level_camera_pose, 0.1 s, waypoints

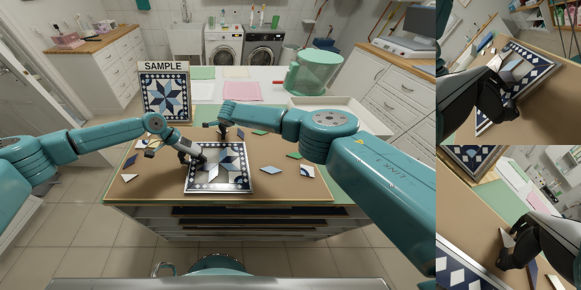R 23 495 511, 1 100 0, -2 0 100, 23, tips 17 20 107, 16 74 107, 6 44 74. L -96 488 326, 0 100 -2, -100 0 3, 12, tips 17 -28 107, 17 -65 108, 7 -45 63. Base. Head 0 49. Camera 510, 0 75 66, 100 0 0
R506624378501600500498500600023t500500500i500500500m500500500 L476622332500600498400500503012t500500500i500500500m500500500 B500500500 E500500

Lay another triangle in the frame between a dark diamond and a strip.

R506624378500600501499499600010t501509499i501493501 L476622331500600498400500504011t500501500i500499500 E499500
